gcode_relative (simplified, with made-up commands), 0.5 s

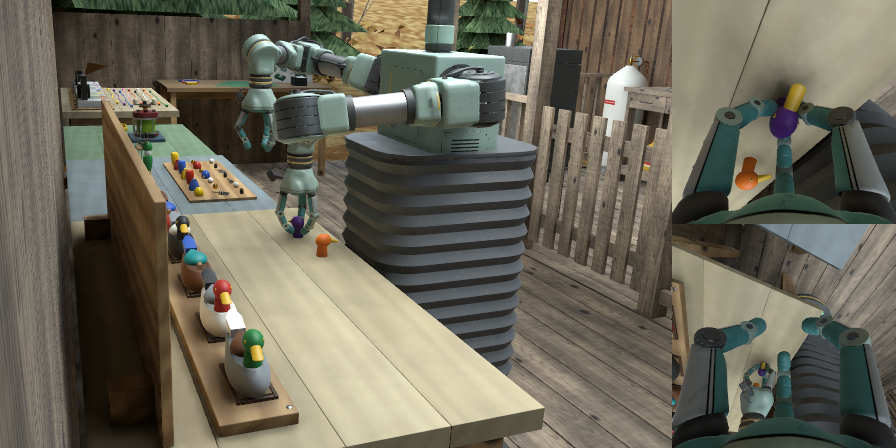R 340 -362 183, 0 0 -100, -99 13 0, 47, tips 0 -31 147, 27 16 147, -27 16 147. L 315 -104 24, 0 1 -100, -49 -87 -1, 17, tips 0 16 146, 15 -9 146, -14 -8 146. Base. Camera 830 1421 507, -36 -89 -28, -93 36 4

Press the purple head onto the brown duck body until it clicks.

T1 G91 G1 X0.0 Y0.0 Z0.0 A0.0 B0.0 C0.0 S47.4
T2 G91 G1 X6.7 Y7.0 Z24.4 A0.1 B0.0 C3.8 S2.4
